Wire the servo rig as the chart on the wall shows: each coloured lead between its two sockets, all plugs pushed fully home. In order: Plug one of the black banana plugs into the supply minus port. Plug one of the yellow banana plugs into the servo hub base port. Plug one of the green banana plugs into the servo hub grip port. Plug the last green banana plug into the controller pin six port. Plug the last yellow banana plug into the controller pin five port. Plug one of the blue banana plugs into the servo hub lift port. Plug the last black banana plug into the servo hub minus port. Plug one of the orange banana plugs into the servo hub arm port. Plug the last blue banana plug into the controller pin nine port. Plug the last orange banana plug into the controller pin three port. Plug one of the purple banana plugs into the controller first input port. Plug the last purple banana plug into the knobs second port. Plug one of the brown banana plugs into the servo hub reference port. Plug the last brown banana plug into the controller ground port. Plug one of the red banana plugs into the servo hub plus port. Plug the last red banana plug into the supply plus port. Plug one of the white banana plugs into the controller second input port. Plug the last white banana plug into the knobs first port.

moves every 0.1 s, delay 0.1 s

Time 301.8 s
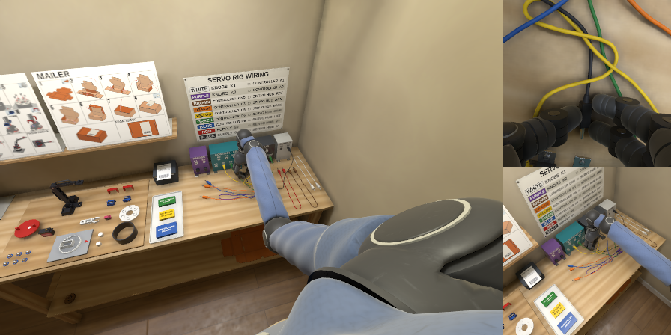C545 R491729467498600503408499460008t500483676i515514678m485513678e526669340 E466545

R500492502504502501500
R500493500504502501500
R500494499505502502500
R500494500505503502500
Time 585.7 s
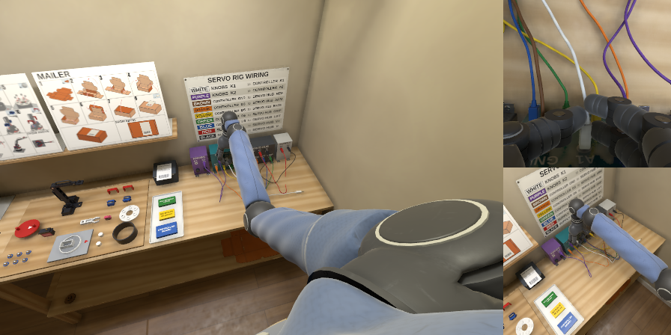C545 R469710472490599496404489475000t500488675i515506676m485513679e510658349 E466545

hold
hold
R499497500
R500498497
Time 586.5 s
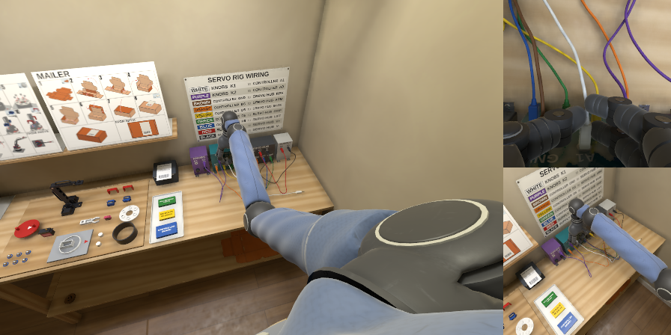C545 R469710471490599497404489475000t500487675i515507676m485513679e510658348 E466545

Rt500490501i500513502m500507500
Rt500495501i500506502m500504501
Rt500499500i500501500m500501500
Ri500499500
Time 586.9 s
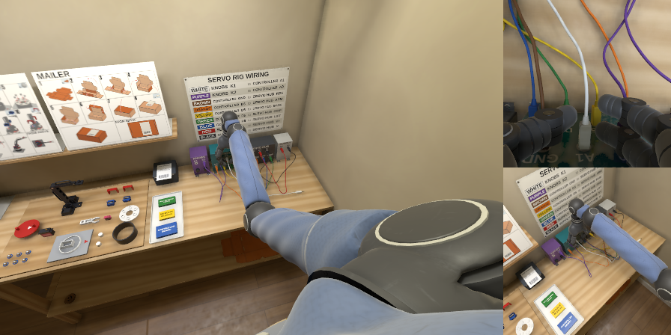C545 R469710471490599497404489475020t500478677i515521678m485520678e510658348 E466545

hold
Rt500501500
hold
R500496497
R502485493
R506475490500502500500
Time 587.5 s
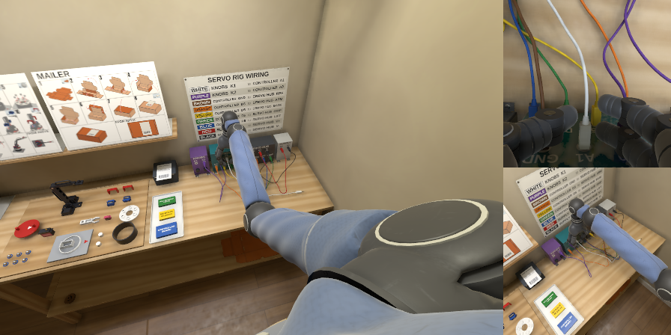C545 R469709471490599497404489475019t500479676i515520678m485520678e510659347 E466545

R518479487500508499500
R530489485499514499500
R537498485499517499500
R539503486499518498500
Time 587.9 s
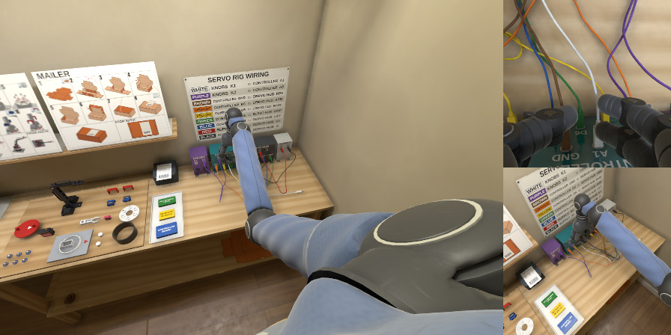C545 R477702466490599498401490487019t500479676i515520678m485520678e513663343 E466545

R539504486499518498500
R539504486499518499500
R538504486498518499500
R538504486498518498500e526510492
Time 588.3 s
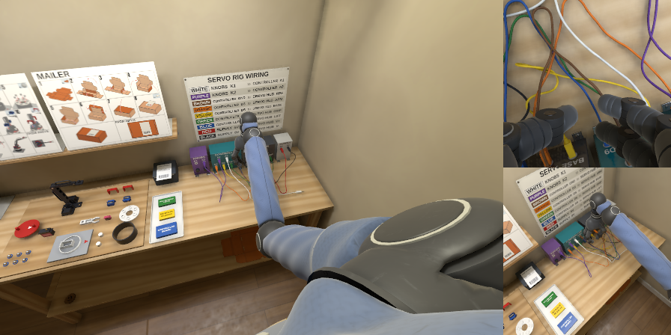C545 R495704460491600500401491514019t500479676i515520678m485520678e521670335 E466545

R539504487499518498500e528510491
R539504487499518498500e526509491
R538504486499519499500e524507491
R539504486499519499500e524507490
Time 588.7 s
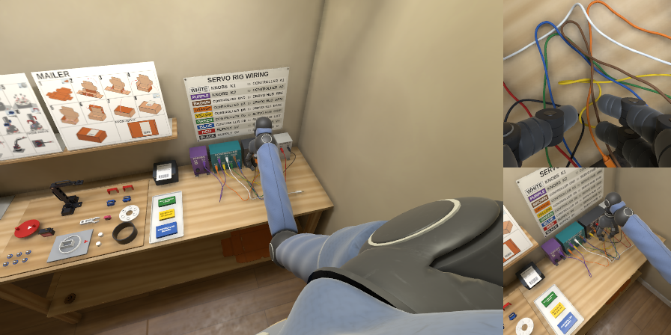C545 R512706455493600501409493542019t500479676i515520678m485520678e532675330 E466545

R539504486499518498500
R538504486499518498500
R538504487499518499500
R538504487499518499500
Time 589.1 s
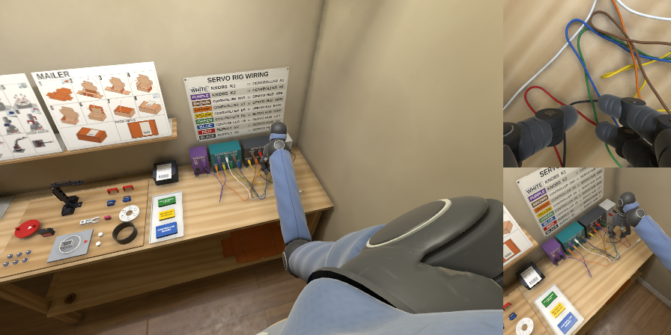C545 R529709449495600501425495566019t500479676i515520678m485520678e543679324 E466545

R539504486499518498500
R539503486499518498500
R539503487499518499500
R538504487499518499500
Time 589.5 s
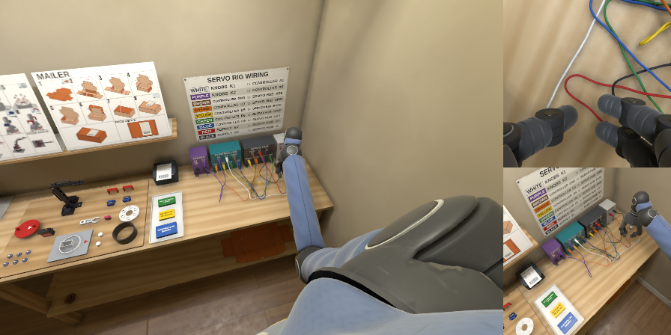C545 R547711444497600502446497584019t500479676i515520678m485520678e553681319 E466545

R538504487499518498500
R537504487499518498500
R530502489499514499500
R520501491499510499500
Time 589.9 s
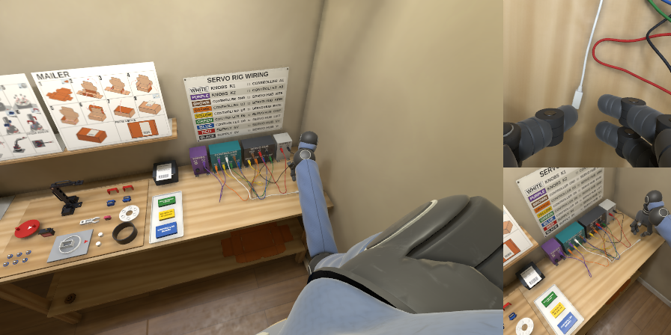C545 R564713439499600501472499596019t500479676i515520678m485520678e562683314 E466545

R510500495
R503499498
hold
hold
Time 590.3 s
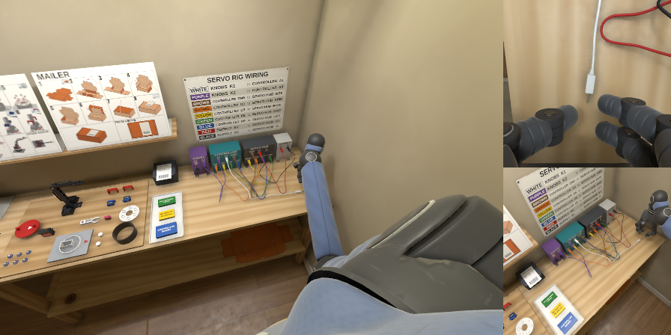C545 R569714437500600500481500598019t500479676i515520678m485520678e565683313 E466545

R491503499500501500500
R483509499
R485515498500501500500
R492519499
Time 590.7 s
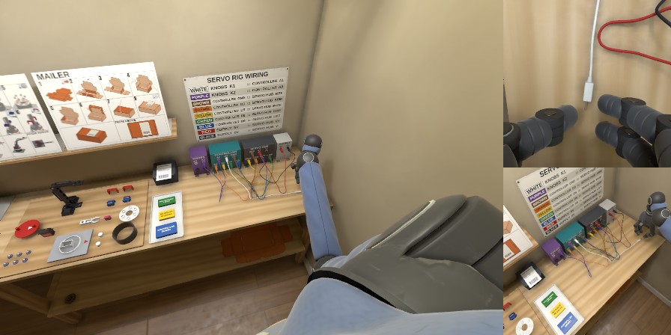C545 R566717437500600500481500598019t500479676i515520678m485520678e564683312 E466545

R498522499
R499521499
R500517498
R500513499
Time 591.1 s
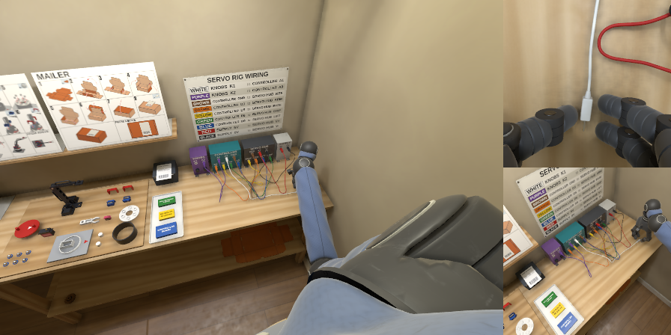C545 R564727437500600499482501598019t500479676i515520678m485520678e560684311 E466545

R499507498
hold
Rt500504500i500495500m500496500
R499502499
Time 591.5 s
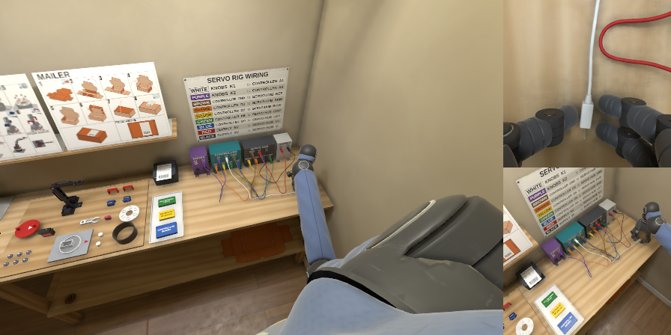C545 R564730437500600500482500598018t500479676i515520678m485520678e559684311 E466545

hold
Rt500504500i500495500m500496500
Rt500504500i500495500m500496500
Rt500504500i500495500m500496500
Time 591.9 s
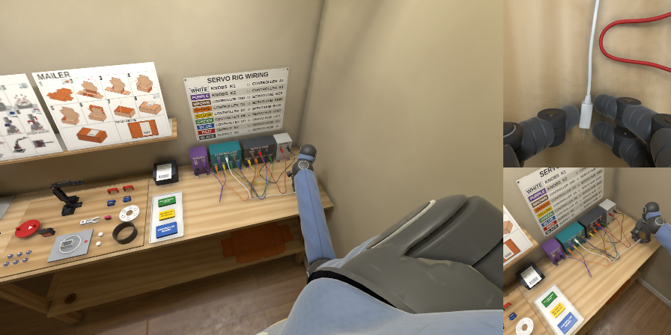C545 R564730438500600499482501598012t500481676i515515678m485516678e560684311 E466545

Rt500501500i500499500m500496500
Ri500499499m500501500
Rt500505498i500497498m500498499
Rt500508497i500494498m500496498
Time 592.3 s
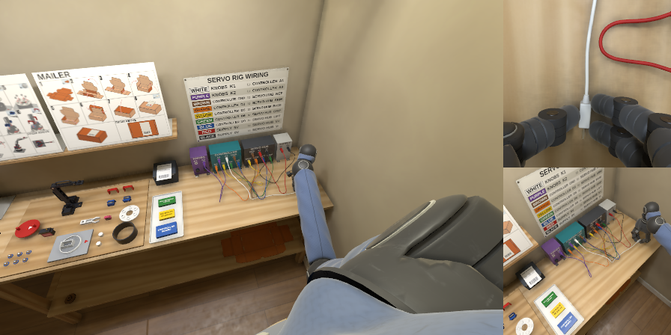C545 R564730438500600499482501598010t500481677i515513678m485513678e560684311 E466545

Rt500509497i500493498m500494498
Ri500494498m500495498
hold
hold
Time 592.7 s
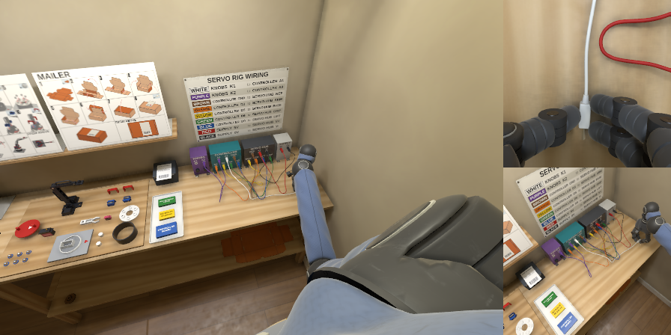C545 R564730438500600499482501598008t500482676i515512678m485512677e560684311 E466545

R499494499t500512496i500492497m500493497
R498486499501499500500t500514494i500490496m500491496
R494476501501496500500t500514494
R490469501501492500500
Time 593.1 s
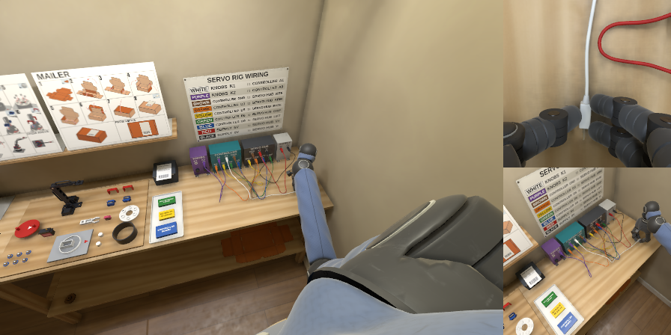C545 R564727437500600500482500598007t500483676i515512678m485512677e560684310 E466545

R486465502500490500500
R484465503500488500500i500489496e501494515
R480471504501486500500
R477477503501484500500
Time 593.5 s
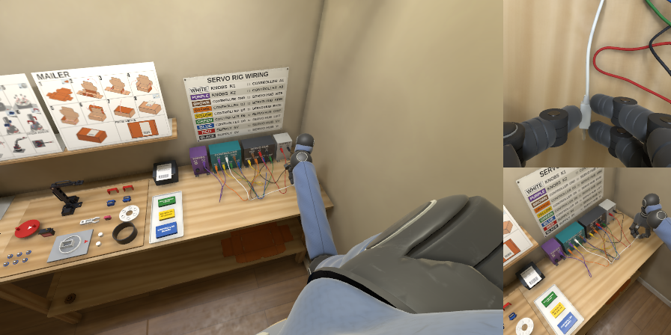C545 R558714439500600500467500594006t500483676i515512678m485512677e562683314 E466545

R475483502501483500500
R474486501502483500500
R474487501502483500500
R474487501502483500500
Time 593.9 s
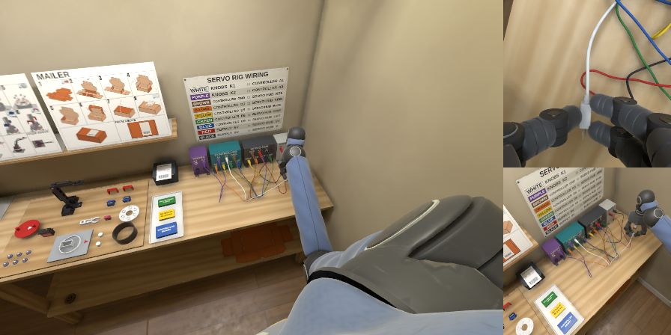C545 R547706440500600503444498583006t500483676i515512678m485512677e557682316 E466545

R474487501502482500500
R474487501502482500500
R474487501502483500500
R473488501501483500500
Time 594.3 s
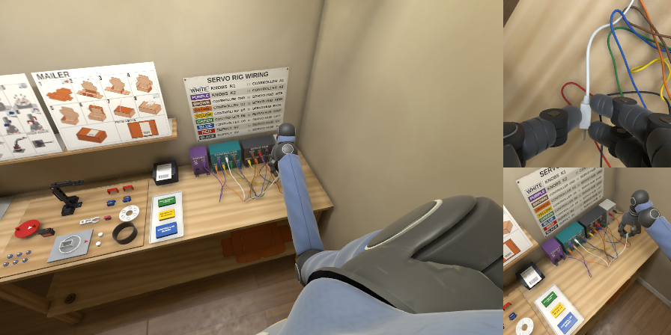C545 R536701441500600506424496565006t500483676i515512678m485512677e550682317 E466545

R470489501501483500500
R465491501501482500500
R459493501501482500500
R455495500501482499500
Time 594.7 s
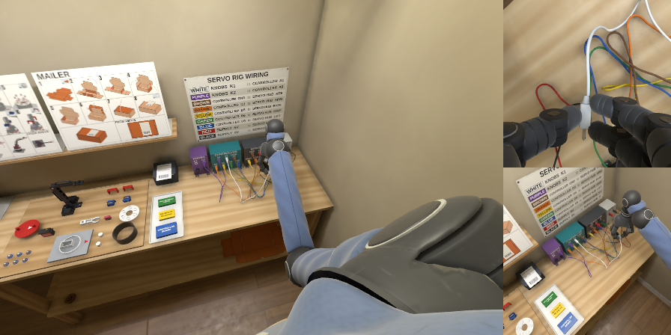C545 R522697442498600507409496541006t500483676i515512678m485512677e542681319 E466545

R453496500501482499500
R453496499500483499500
R452496499500483499500
R452496500500482499500
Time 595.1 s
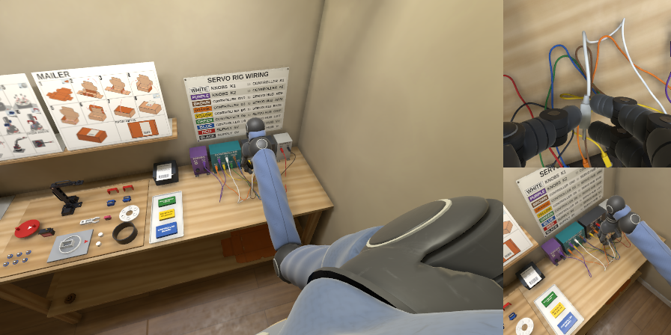C545 R502696443499600507401498515006t500483676i515512678m485512677e533679322 E466545

R453496500500482500500
R452496500501482500500
R451497500501483500500
R450497501500484500500
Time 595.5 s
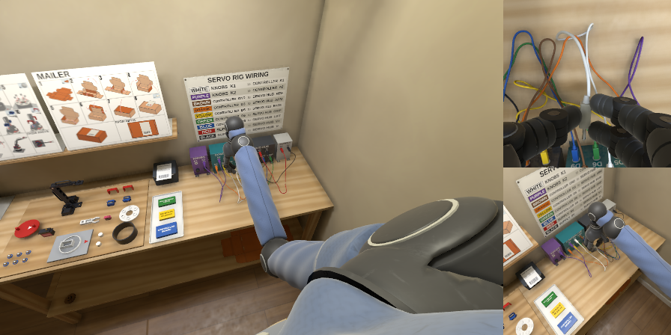C545 R480695443498600506401499487006t500483676i515512678m485512677e523676325 E466545

R449499504500488500500
R449502507500494501500
R450503509500498502500
R450504509499499502500
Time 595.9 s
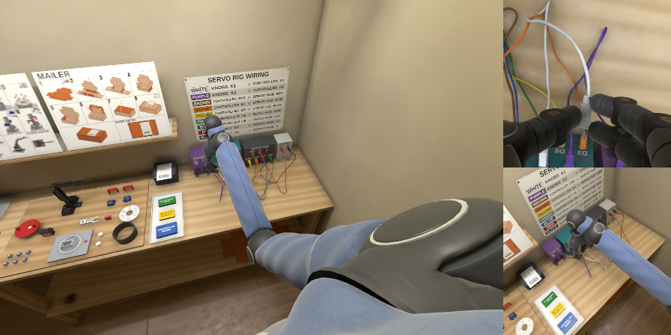C545 R458696446498600505405500470006t500483676i515512678m485512677e512671330 E466545

R452507511499500503500
R457510514499500503500
R468514516498500504500
R478516518497501504500
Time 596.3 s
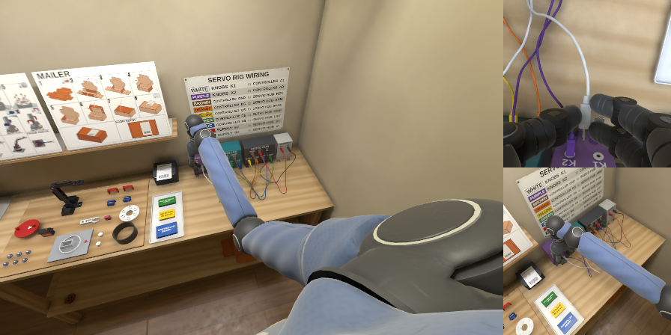C545 R437700451496600502405497468006t500483676i515512678m485512677e501662338 E466545

R487517517497501504500
R492514515497500504500
R497508508
hold
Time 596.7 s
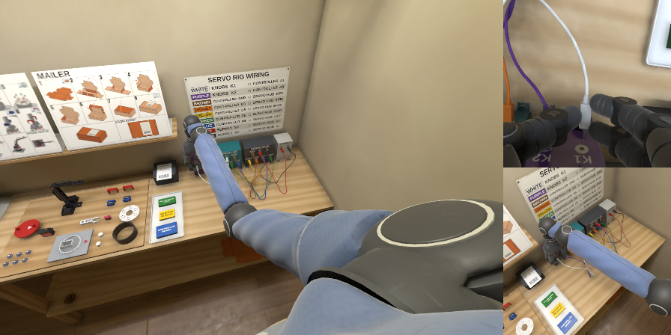C545 R430708458491599496406490469006t500483676i515512678m485512677e495654345 E466545

hold
hold
hold
R500499499
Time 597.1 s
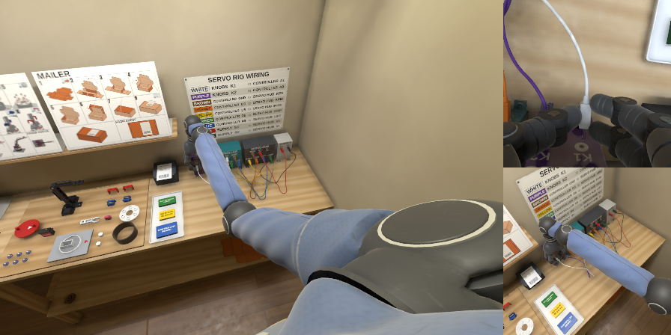C545 R430708459490599497406489469006t500483676i515512678m485512677e494654345 E466545

hold
R500499499
hold
hold
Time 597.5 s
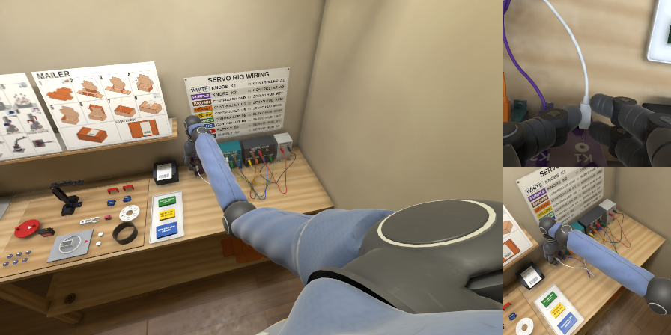C545 R430709459490599497406489469006t500483676i515512678m485512677e494654345 E466545

hold
R499498500500502500500
R498498502501504500500
R498498504501504500500
R498498504500503500500
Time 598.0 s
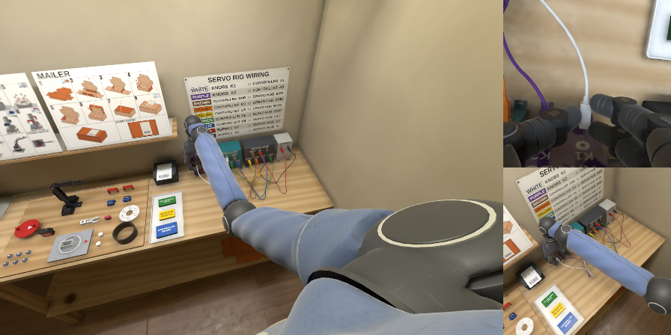C545 R429709460490599497405489472006t500483676i515512678m485512677e494653345 E466545

R498497504
R498497504
hold
R499497500
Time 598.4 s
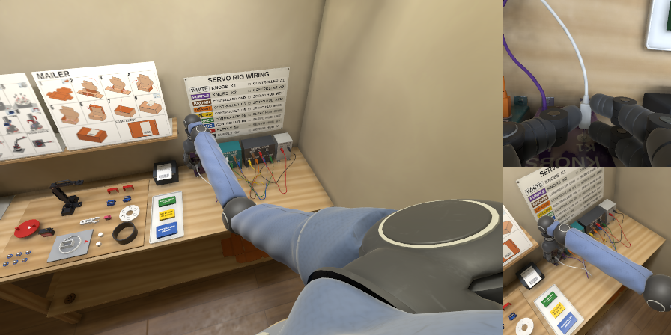C545 R429709463490599497404489474006t500483676i515512678m485512677e494651348 E466545

hold
hold
R500498499
Rt500518492i500485493m500487494
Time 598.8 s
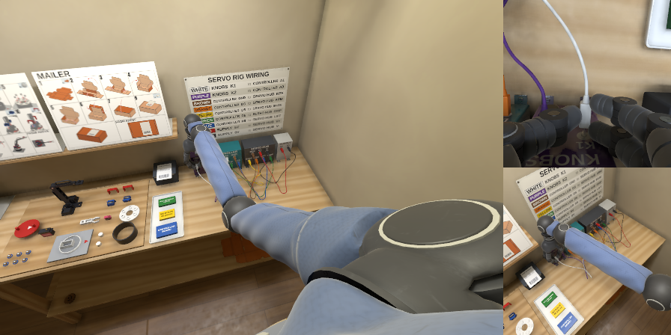C545 R428709463490599497404489475006t500483676i515512678m485512677e494651348 E466545

R499498500t500526487i500479489m500481491
R499498502501499500500m500480491
R500498504501494500500t500526487i500479490
R500497504500491500500
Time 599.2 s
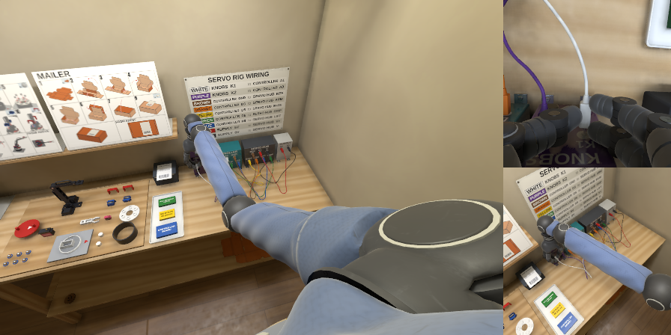C545 R428709463490599498404489474005t500483676i515511677m485512677e494650348 E466545

R499497503500494500500
R499497502t500518492i500486494m500488495
R500497500t500504499i500497499m500497499
R500498499t500499500i500501500m500501500
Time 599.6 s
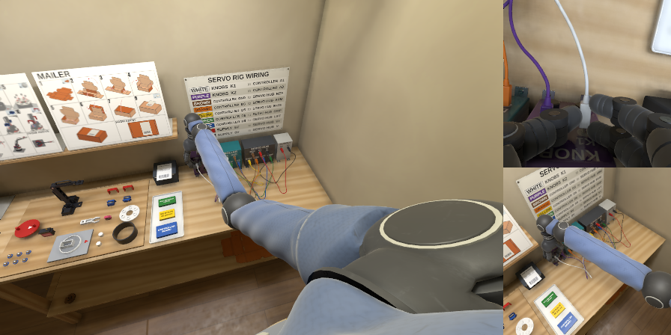C545 R428709464490599496407490465006t500483676i515511677m485511677e494649350 E466545

Rt500498500i500502500m500503500
R499498499t500497500i500503500m500504500
Rt500498499m500503500
R500499496500502500500m500503500
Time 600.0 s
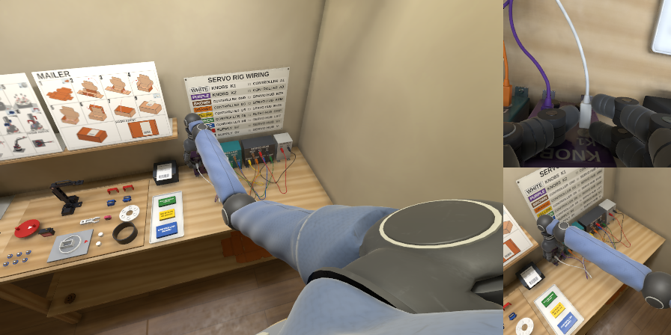C545 R429709464490599497407489466010t500481676i515514678m485513677e494649350 E466545

R502501487500507500500t500501499
R503503482500509500500t500503501i500496500m500498501
R502503487500506500500m500498501
R501500495t500503501i500496500
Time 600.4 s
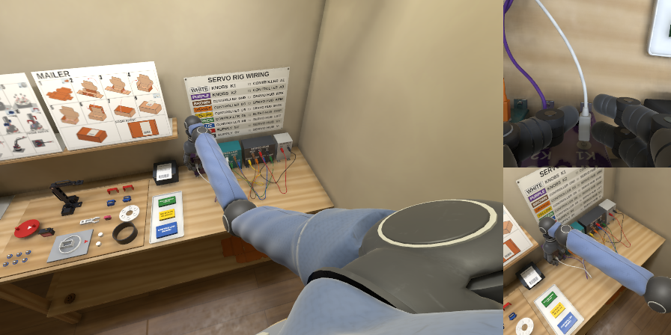C545 R430710460490599497404489473012t500480676i515515678m485515677e495654345 E466545

Rt500505500i500495500m500496500
Rt500505500m500495500
Rt500501500i500496500m500501500
Rt500507497i500496498m500494497
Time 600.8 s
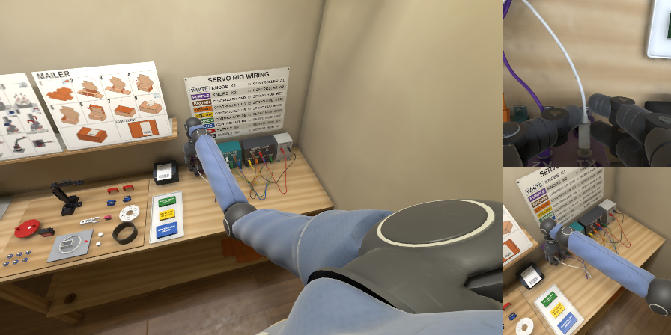C545 R430710459490599497404489475005t500484677i515509678m485514679e495654344 E466545

R499498499t500519491i500487494m500484493
R499498500t500529485i500480490m500476490
R499498501t500528485i500480490m500476489
R499498501
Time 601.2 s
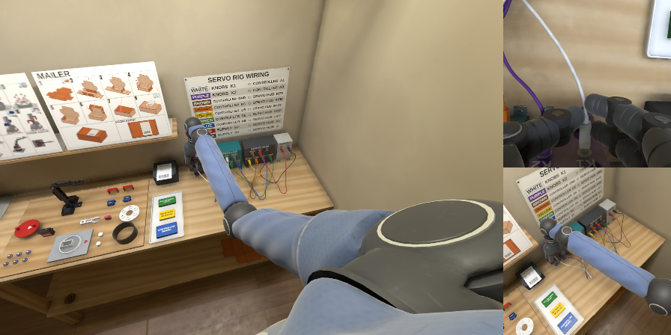C545 R430710459490599497404489475000t500487676i515506677m485513678e495654344 E466545

R499497503
R498496504
R498496505
R498497505
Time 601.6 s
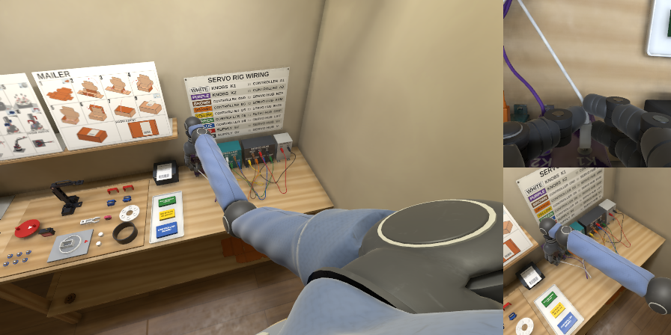C545 R429710460490599497404489475000t500487676i515505676m485513678e494653346 E466545

R498496506
R498497504
R498496503
hold
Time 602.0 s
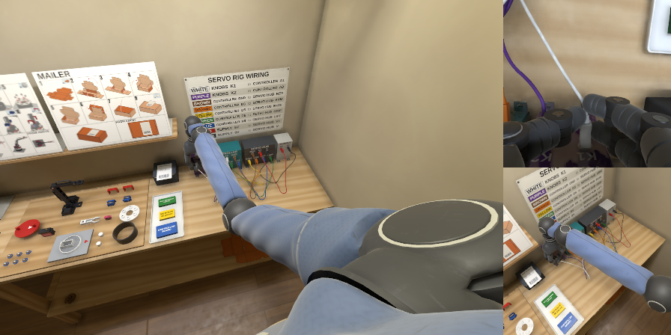C545 R429710461490599497404489475000t500488676i515505676m485513678e494652347 E466545

hold
R500497500
R500498498i500483491m500477489
R500498498t500518491i500491495m500484493
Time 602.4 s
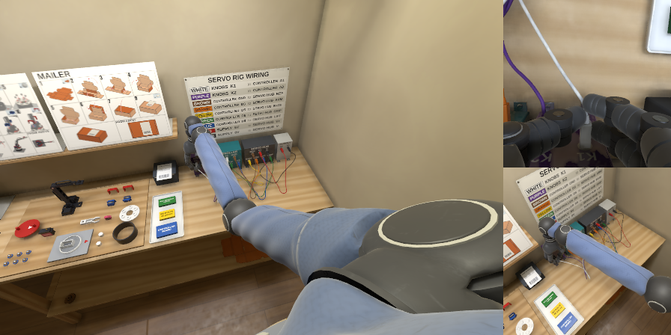C545 R429710461490599497404489476000t500488676i515505676m485513678e494652347 E466545

Rt500503497i500504499m500497497
Rt500493501i500514502m500506500
Rt500491501i500515502m500507500
Rt500491501i500513502m500507500
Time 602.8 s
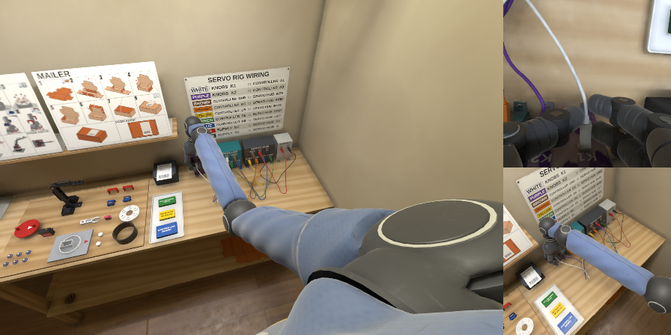C545 R429710461490599497404489475007t500484675i515512677m485516678e495653346 E466545

Rt500495501i500506501m500503500
Rt500499500i500501500
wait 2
Ri500499500
hold
R501496497
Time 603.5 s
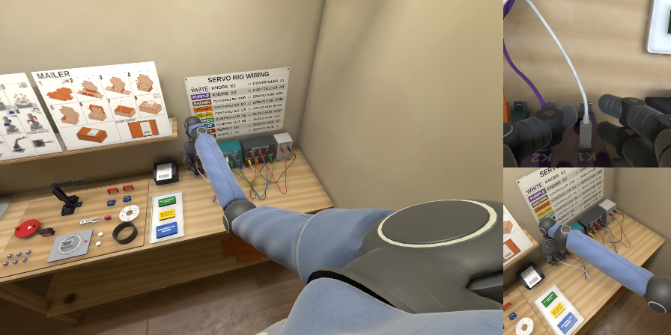C545 R429710461490599497404489475019t500479676i515520678m485520678e495653346 E466545

R502485495
R505473493t500495500i500505500m500504500
R512465491502500500500t500487500i500513500m500513500
R521463490504500500500t500483500i500517500m500517500
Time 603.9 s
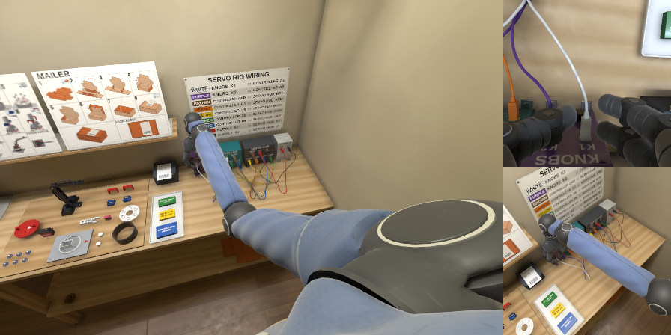C545 R431702459489599498404489475023t500476676i515522678m485522678e495654344 E466545

R533465490506500500500t500487500
R542470490508501500500e527521487
R546473491509501500500
R546474490509500500500
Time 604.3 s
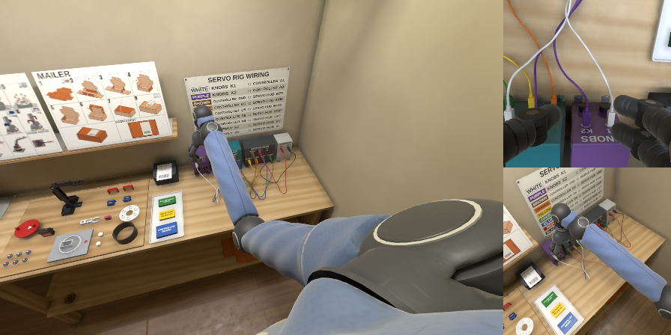C545 R446688455488599510404491475053t500462676i515537678m485537678e502663337 E466545

R547474491509500499500
R546474491510501499500
R546473491510501500500
R547473491509501500500
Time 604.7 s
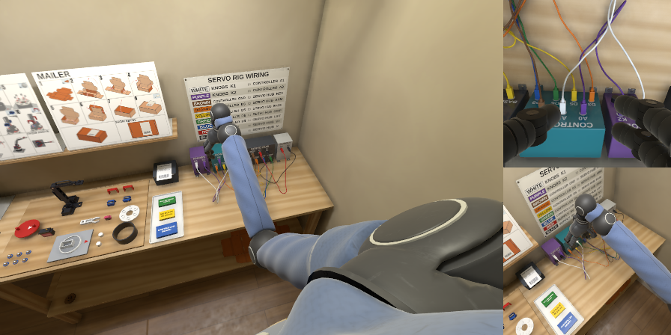C545 R467676452488596525404495474054t500461676i515537678m485537678e515672329 E466545

R546473491509501500500
R546474491510500500500
R546474490510501500500
R543475490509501500500
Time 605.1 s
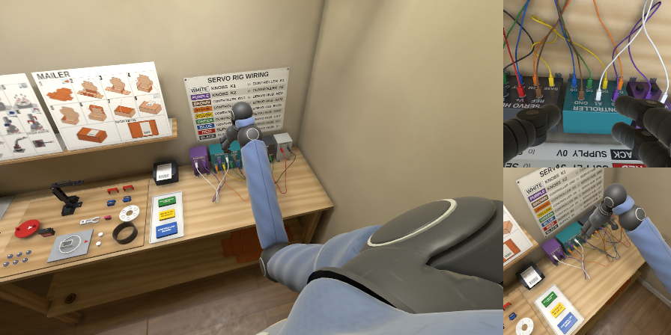C545 R487665449487591539403497474054t500461676i515537678m485537678e523678322 E466545

R535479493508501500500
R524485495506501499500
R512492497
hold
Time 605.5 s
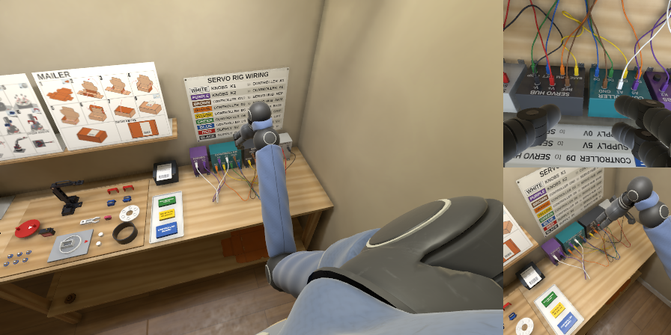C545 R501657447487587548403500475054t500461676i515537678m485537678e528681316 E466545

R500499499500500500500
hold
hold
hold
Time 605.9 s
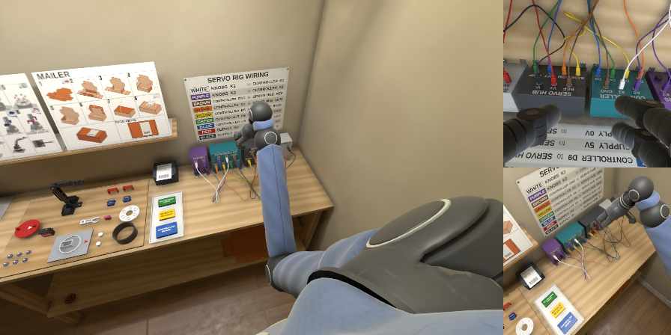C545 R501657447487587548403500475054t500461676i515537678m485537678e528681316 E466545

hold
R499498498
R499497498
hold
hold
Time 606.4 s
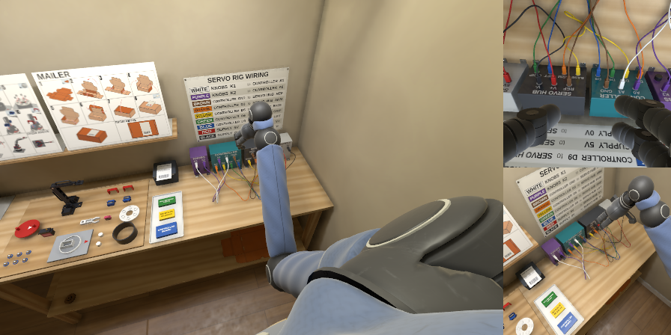C545 R501657447487587548403500475054t500461676i515537678m485537678e528681316 E466545

hold
hold
hold
hold
